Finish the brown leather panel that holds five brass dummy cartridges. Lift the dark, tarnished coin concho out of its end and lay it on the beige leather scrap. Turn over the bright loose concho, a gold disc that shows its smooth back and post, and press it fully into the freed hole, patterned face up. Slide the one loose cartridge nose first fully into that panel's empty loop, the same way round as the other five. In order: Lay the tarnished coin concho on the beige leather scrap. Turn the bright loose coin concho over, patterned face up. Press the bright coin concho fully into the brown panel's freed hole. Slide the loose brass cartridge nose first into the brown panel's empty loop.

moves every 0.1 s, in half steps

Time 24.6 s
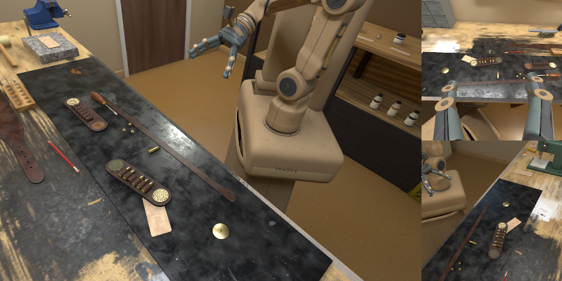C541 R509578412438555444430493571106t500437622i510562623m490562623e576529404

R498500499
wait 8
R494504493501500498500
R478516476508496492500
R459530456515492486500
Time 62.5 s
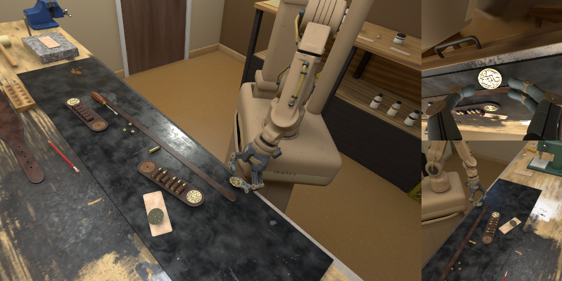C541 R535639365468595494548510413046t500470608i510530609m490530609e562537390

Re514520536
Re517524537
Re517528539
Re517530539
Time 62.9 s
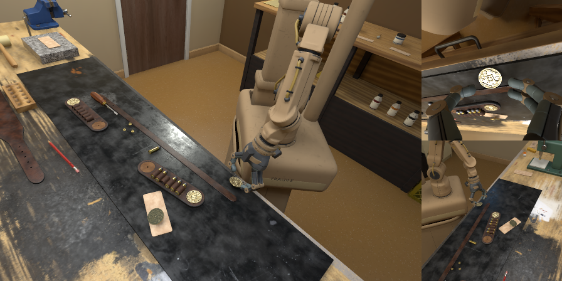C541 R535639365468595494548510413046t500470608i510530609m490530609e565543398

Re516532535
Re514534532
R498502499e513534530
Re510532524
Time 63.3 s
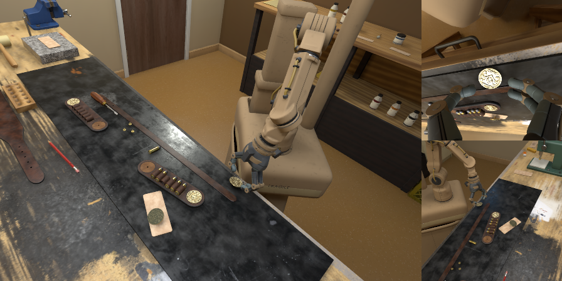C541 R535639365468595494548510413046t500470608i510530609m490530609e569550405

Re509526521
Re508522515
R498502499e505518511
Re504512507
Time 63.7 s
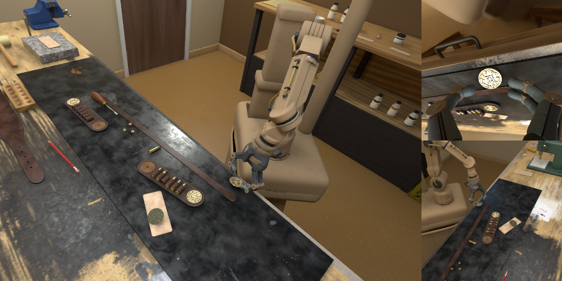C541 R535639365468595494548510413046t500470608i510530609m490530609e570555409

R498502499
hold
hold
R495510503491498496500
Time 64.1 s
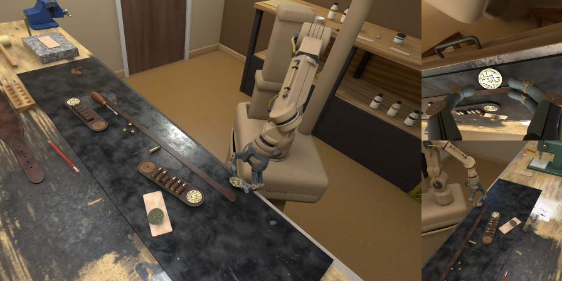C541 R535640365468595493548510413046t500470608i510530609m490530609e570556409

R489520507485498495500
R489520505487498497500
R492516500
hold
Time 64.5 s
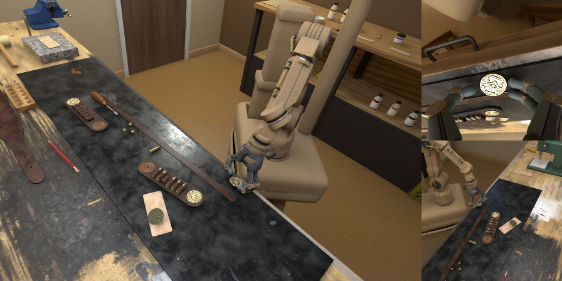C541 R533643366471594485549502413046t500470608i510530609m490530609e571556410

hold
hold
Rt500506500i500495500m500495500
hold
Ri500495500m500495500
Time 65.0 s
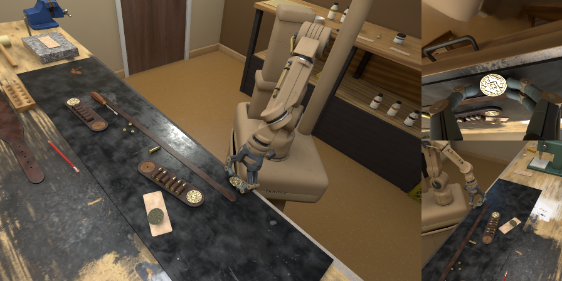C541 R533643366471594485549502413038t500474608i510526609m490526609e570556410

Rt500503500i500495500m500495500
Ri500495500m500495500
Ri500495500m500495500
Rt500497500i500501500m500495500
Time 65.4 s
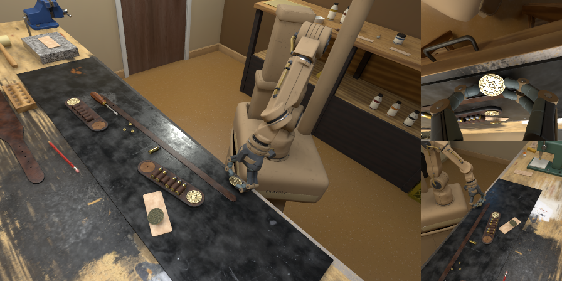C541 R533643366471594485549502413033t500475609i510523610m490522609e570556410

Rt500499499i500499499m500499499
R498502499t500502499i500498499m500499499
Ri500497499m500499499
R498498499
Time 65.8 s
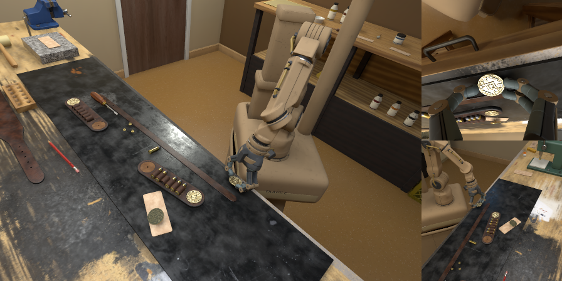C541 R533643366471594485549502413033t500474608i510522609m490521609e570556410

R500492498t500503499m500497499
R500486498i500497499
R498482499t500504499
R498484499
